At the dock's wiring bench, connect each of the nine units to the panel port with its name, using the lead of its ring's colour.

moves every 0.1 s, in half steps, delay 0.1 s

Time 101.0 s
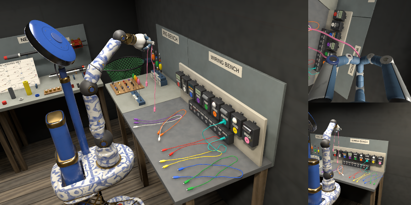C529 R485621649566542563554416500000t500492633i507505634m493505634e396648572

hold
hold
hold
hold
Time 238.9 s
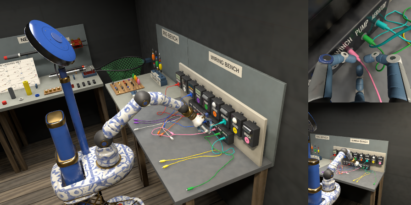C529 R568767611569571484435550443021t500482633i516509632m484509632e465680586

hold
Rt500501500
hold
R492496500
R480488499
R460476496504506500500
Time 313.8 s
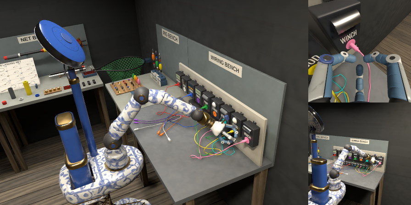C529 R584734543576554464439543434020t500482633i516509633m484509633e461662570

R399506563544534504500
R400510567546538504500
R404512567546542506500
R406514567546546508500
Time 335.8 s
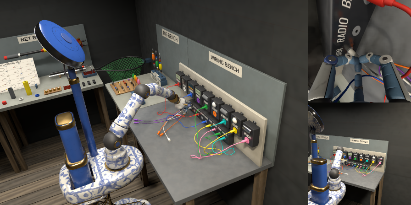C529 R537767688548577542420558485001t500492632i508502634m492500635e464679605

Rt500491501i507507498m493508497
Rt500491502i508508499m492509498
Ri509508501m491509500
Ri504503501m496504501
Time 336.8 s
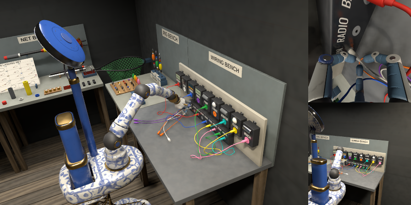C529 R537767688548577542420558485021t500482632i516509632m484509633e464679605

R490488494
R479478485502504502500
R457466476505512510500
R437464471511522521500
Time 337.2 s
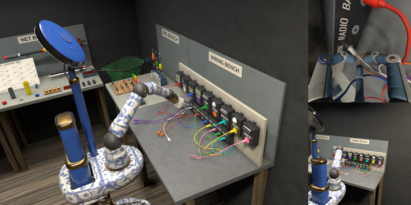C529 R534764686548577542419557487020t500482632i515509632m484509633e462676604

R427474472518540537500
R423484476522554549500
R425492482521562555500
R429494484519564557500
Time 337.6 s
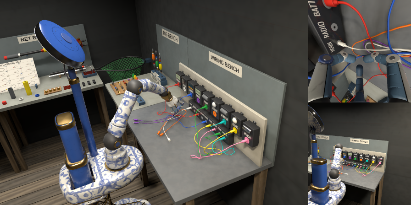C529 R518759680539584539408532522020t500482632i515509632m484509633e455667598

R433496487517566557500
R434496489515568555500
R436498491511570553500
R436498491507572552500
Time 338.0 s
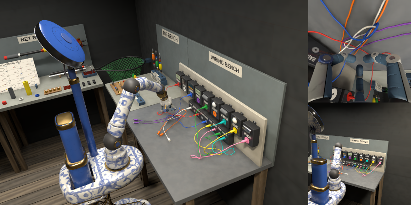C529 R502758677520592535431489571020t500482632i515509632m484509633e450663595

R438498491503572552500
R438498491501574552500
R440498491497574552500
R440500493493574550500
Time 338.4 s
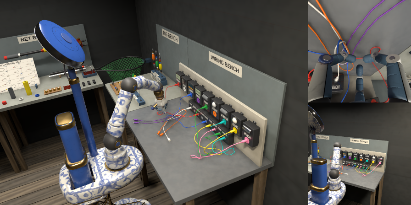C529 R490758675505595530478472593020t500482632i515509632m484509633e448662595

R442500493490574548500
R440500493486574547500
R440500491484574545500
R438500493480574543500
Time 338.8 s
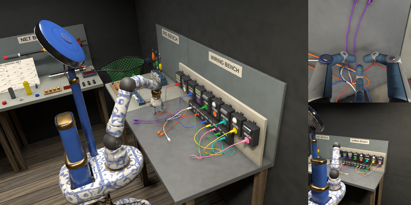C529 R475758673485596524546486587020t500482632i515509632m484509633e445661597

R438500493476574543500
R438502495472572543500
R436504493470572541500
R434506493466570538500
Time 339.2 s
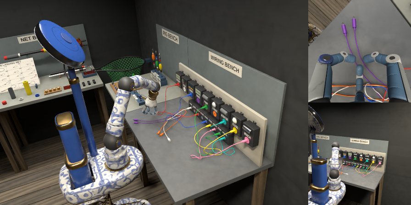C529 R463758672470593519582516555020t500482632i515509632m484509633e443662599

R430508492464568536500
R430516492462566534500e485506519
R440528493464558530500e491510524
R454538496471544525500
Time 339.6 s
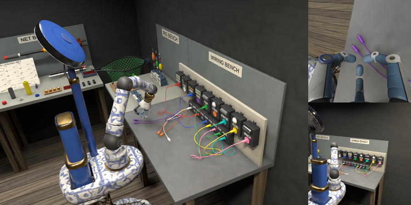C529 R446762670453587513588548497020t500482632i515509632m484509633e440663603

R476538497481526515500
R492528498492510506500
R500514498
R500504500
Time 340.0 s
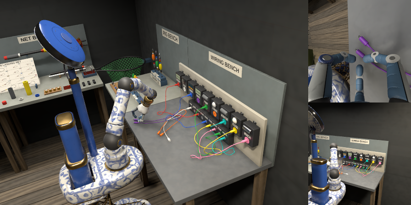C529 R443768669448585511583553482020t500482632i515509632m484509633e442666607

hold
hold
R500506500
R498516500
R496526500
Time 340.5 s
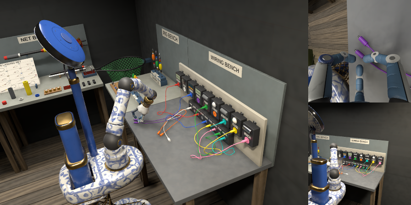C529 R442769669448585511583553482020t500482632i515509632m484509633e442666607

R496530500
R498528500
R500522500
R500516500
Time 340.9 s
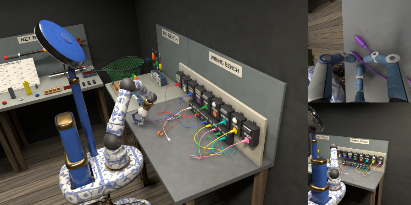C529 R442776669448585511583553482020t500482632i515509632m484509633e443669610

R500510500
hold
Ri501502501
hold
Ri501503501
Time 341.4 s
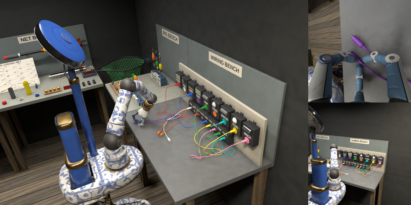C529 R442776669449585512583552482019t500482632i515507632m484508632e444669610

Rt500503500i498501501m503500500
Rt500505500i496500501m504499500
Rt500500501m504498500
Rt500499500i496499500m504498500
Ri495498500m504498500
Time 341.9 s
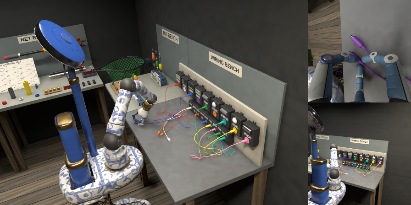C529 R442776670449585512583553482014t500482632i513506633m488507632e444669610

Rm504498500
Ri495499500m500501500
Ri495499500m499501500
Ri495499500
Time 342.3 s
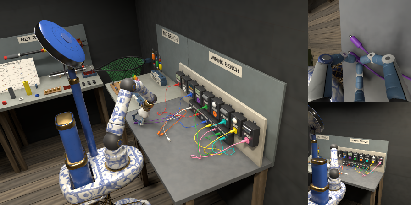C529 R442777670449585512583553482011t500482632i509504632m490506632e444669610

Ri495499500
Rt500503499i496499497m504498498
Rt500504498i495499496m505497497
hold
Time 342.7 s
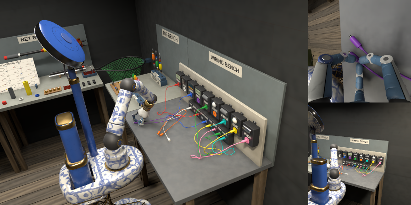C529 R442777670449585512583553482009t500483631i508503633m490505632e444669610

Rm505498497
Rt500503500i494498496m505498497
Rm506497496
Rt500503500i493497495m507497496
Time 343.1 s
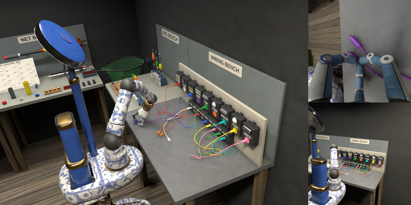C529 R442777670449585512583553482007t500485630i508503633m490505632e444669610

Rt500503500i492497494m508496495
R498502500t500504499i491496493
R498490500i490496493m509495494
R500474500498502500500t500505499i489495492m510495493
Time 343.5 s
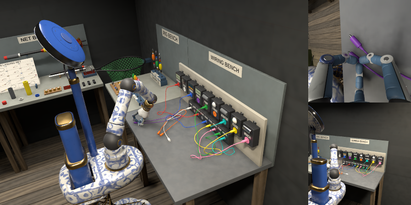C529 R442776669448585511583553482004t500488629i508502633m491504632e444669610

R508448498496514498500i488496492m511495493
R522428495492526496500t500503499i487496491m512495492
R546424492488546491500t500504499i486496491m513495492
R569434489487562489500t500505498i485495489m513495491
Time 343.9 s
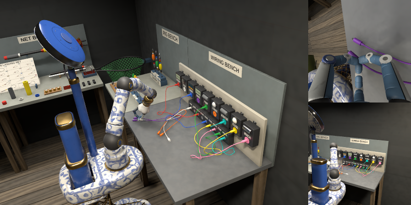C529 R446765669453587515581550468002t500490629i508501633m491502632e440664605

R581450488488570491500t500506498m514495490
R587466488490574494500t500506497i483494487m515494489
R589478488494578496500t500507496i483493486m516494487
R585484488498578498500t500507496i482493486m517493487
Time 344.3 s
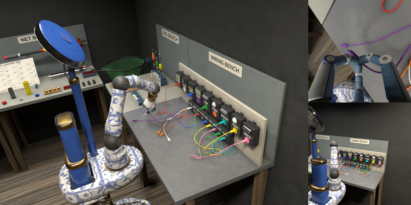C529 R464755667470591529555541427001t500490630i508501633m491502633e436658596

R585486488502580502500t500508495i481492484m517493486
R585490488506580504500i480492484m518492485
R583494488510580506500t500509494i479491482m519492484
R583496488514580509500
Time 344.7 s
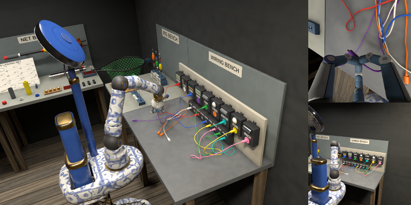C529 R483753665490590543504544410001t500491630i508501634m492502633e436656592

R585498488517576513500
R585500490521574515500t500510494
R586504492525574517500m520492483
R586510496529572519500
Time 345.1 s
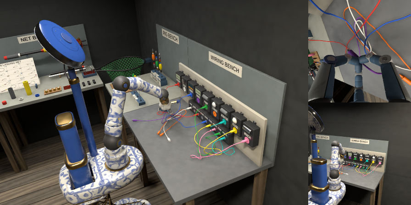C529 R504752663511582557445553435001t500491630i508501634m492502633e439657591

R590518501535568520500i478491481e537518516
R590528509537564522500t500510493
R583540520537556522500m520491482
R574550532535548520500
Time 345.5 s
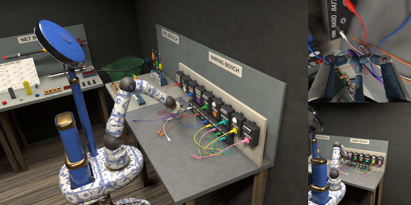C529 R523758665528569567416551483000t500491631i507501634m492502634e449663595

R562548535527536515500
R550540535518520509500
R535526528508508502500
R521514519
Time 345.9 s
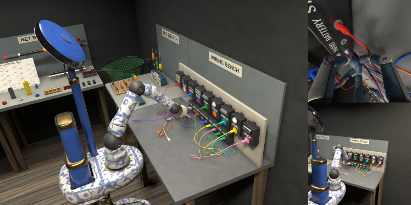C529 R535766672535562570411545505000t500491631i507501634m492502634e459672601

R509504510
hold
hold
hold
hold
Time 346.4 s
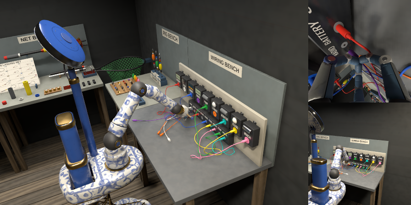C529 R536767673535562570411545505000t500491631i507501634m492502634e460673602

hold
R502502502
R506502504
R510502504
R510500504
R508500504
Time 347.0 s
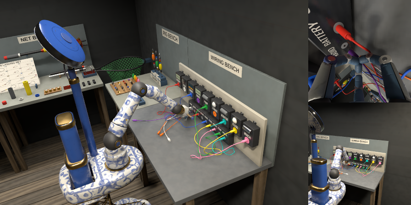C529 R537768674535562570411545505000t500491631i507501634m492502634e461674603

R508500504
R508500504
R508500504
R508500504
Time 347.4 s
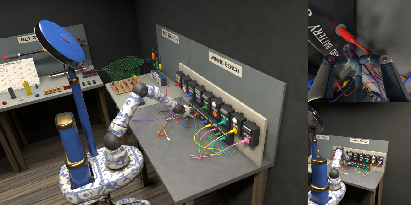C529 R539768675535562570411545505000t500491631i507501634m492502634e462675603

R510498504
R510498504
R512498503i478490481
R514500505
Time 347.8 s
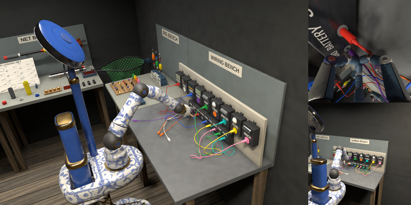C529 R540768675535562570411545505000t500492630i507502634m492502634e463676604

R516500505
R518500507
R522500507
R524502507
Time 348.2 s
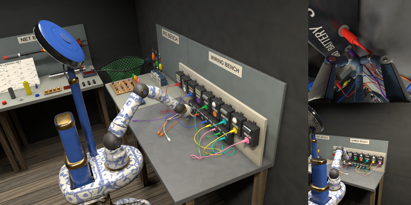C529 R541767676535562570411545504000t500494630i507504634m492504634e463677604

R526502507m521488482
R528502505
R504502500500500500500
R502502496t500506495
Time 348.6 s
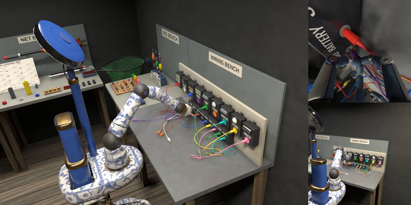C529 R541767677534562570411545504000t500495629i506507634m490505634e463677604

hold
hold
hold
hold
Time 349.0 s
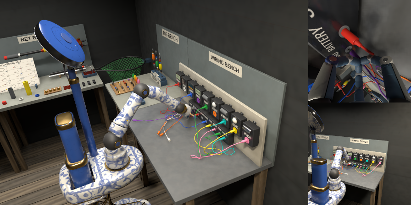C529 R541768676534562570411545504000t500494629i506505634m490503634e464677604

R506500496500502498500
R500500494
R498500496
R496500496i479487481
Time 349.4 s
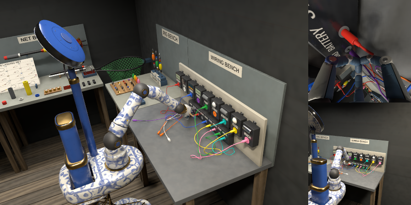C529 R541768675535562570411545505000t500493630i506504634m490502635e463676603

R496500498
R496498498t500509493
hold
hold
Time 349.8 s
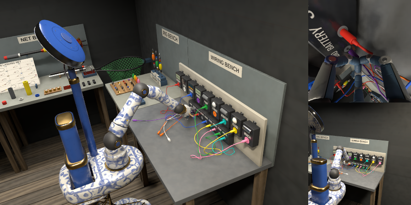C529 R540768675535562570411545505000t500493630i506503634m490501635e463675603

hold
hold
hold
R498500500
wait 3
R494498498
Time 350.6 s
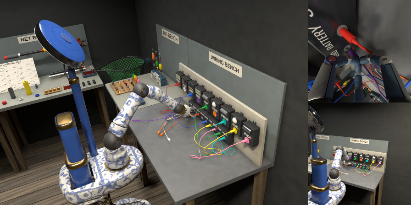C529 R540768675535562570411545505000t500493630i506503634m490501635e462675603

R486498495500500502500
R484500493
R486500495
R490500497
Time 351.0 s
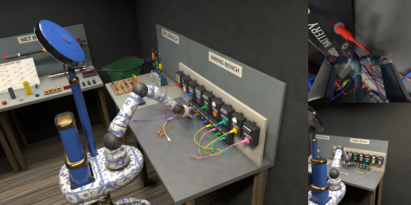C529 R537767674535562570411545505000t500493630i506503634m490501635e461674602

hold
hold
hold
R504498500
R508498500
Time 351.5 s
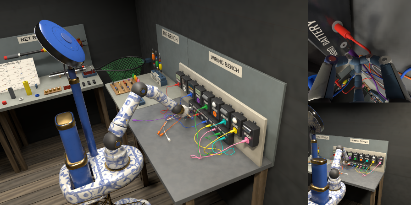C529 R536768674535562570411545505000t500493630i506503634m490501635e461674602

R510498501
R510498503
R512498503
R512498503
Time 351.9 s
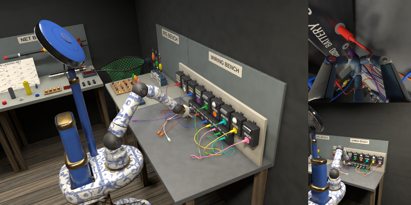C529 R538767674535562570411544505000t500493630i506503634m490501635e462675602

R510500501
R506500500
R506498502
R504498502
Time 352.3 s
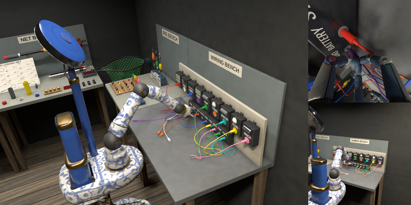C529 R540767675535562570411544505000t500493630i506503634m490501635e463675602

R504500502
R504500500
R506500500
R500500500
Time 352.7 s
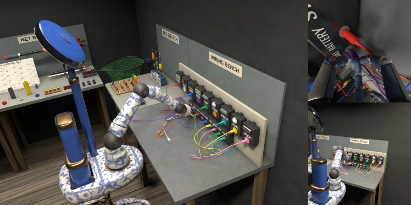C529 R541767675535562570411544505000t500493630i506503634m490501635e463676603

Rm523491480
hold
hold
hold
hold
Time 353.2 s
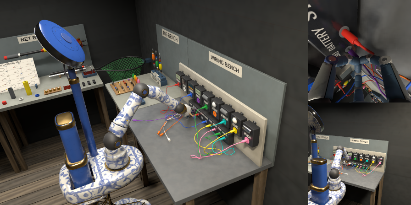C529 R541767675535562570411545505000t500493630i506503635m490501635e463676603

hold
R500498498502500500500
R496498498
R496500496
R498500494
R502498494
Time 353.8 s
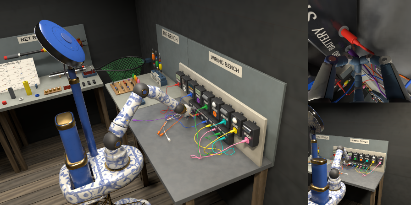C529 R540767675535562571411544505000t500493630i506503635m490501635e463675602

R504498496
R504500500
R504500502
R504500502
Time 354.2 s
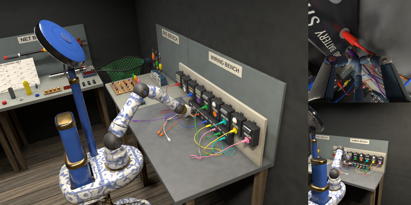C529 R541767674535562571411544505000t500493630i506503635m490501635e463675602

R504500500
R506500500
R508498502
R500500500
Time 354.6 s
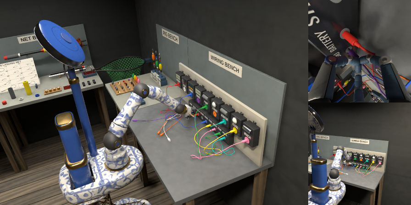C529 R541767674534562571410544505000t500493630i506503635m490501635e464676602

hold
hold
hold
hold
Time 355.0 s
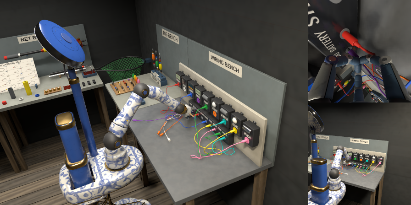C529 R541767674535562571411544505000t500493630i506503635m490501635e463675602

hold
hold
hold
R498498498
R494500498
